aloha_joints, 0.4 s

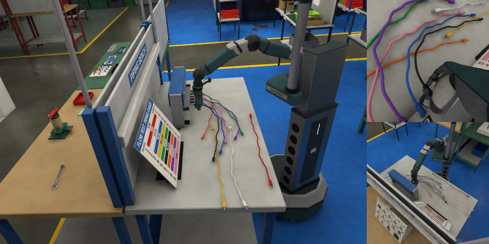R joints -70 59 63 50 -96, 315 603 57, 62 -3 -78, -75 27 -61, 3, tips 18 34 108, 19 58 107, 7 45 63. Torso joints 680. Base. Camera -1074 1280 964, 77 -32 -55, -43 -90 -9
[-1.225, 1.029, 1.097, 0.871, -1.679, 0.03, 0.018, 0.034, 0.108, 0.019, 0.058, 0.107, 0.007, 0.045, 0.063, 0.680, 0.000, 0.000, 0.000]

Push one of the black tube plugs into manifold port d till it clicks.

[-1.222, 1.047, 1.063, 0.888, -1.682, 0.00, 0.021, 0.056, 0.093, 0.022, 0.041, 0.097, 0.007, 0.045, 0.062, 0.680, 0.000, 0.000, 0.000]
